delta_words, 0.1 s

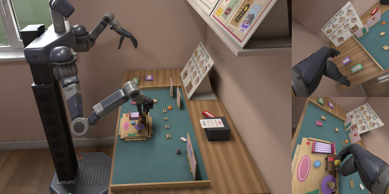R -46 793 1220, 2 100 0, 49 -1 87, 22, tips 15 25 125, 24 62 125, 6 62 126, -10 42 59, -21 41 54. L -157 607 1802, 0 100 0, -100 0 -2, 96, tips 15 12 123, 21 -106 124, 4 -106 125, -13 -107 122, -28 -104 102. Base. Camera 1697, -2 49 87, 100 4 0

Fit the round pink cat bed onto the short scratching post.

R right 0 tipaway 0 open 28t500487500i500517500m500518500r500500504l500500501 L right 0 tipaway 0 B500500500
